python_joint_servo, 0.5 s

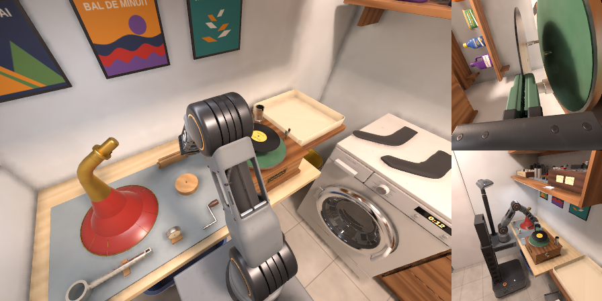R joints 2 29 114 -76 91 54, 431 -193 235, -23 -96 -13, 4 13 -99, 2. Torso joints 535. Base. Camera 9 124 714, 59 -36 -72, -52 -85 0
arm.servo_j([0.029, 0.503, 1.988, -1.325, 1.591, 0.948])
arm.gripper.move(0.002)
torso.move(0.535)
base.move(0.000, 0.000, 0.000)

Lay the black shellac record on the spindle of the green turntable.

arm.servo_j([0.032, 0.527, 1.993, -1.328, 1.585, 0.976])
arm.gripper.move(0.000)
